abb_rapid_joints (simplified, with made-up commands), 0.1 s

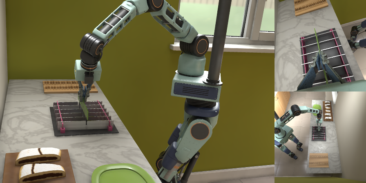R joints -49 53 14 71 142 -76 -46, 440 397 107, 25 -42 -87, -87 -50 -1, 2. Torso joints 404. Camera -32 1671 567, 18 -94 -30, -97 -21 8
MoveAbsJ [-48.6,52.6,13.6,71.2,142.4,-76.0,-45.8], v10, fine, tool0;
g_MoveTo 2.3;
Set_torso [403.6];

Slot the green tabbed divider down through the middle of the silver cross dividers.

MoveAbsJ [-48.7,53.7,13.6,70.4,142.2,-76.1,-45.9], v50, fine, tool0;
g_MoveTo 0.0;
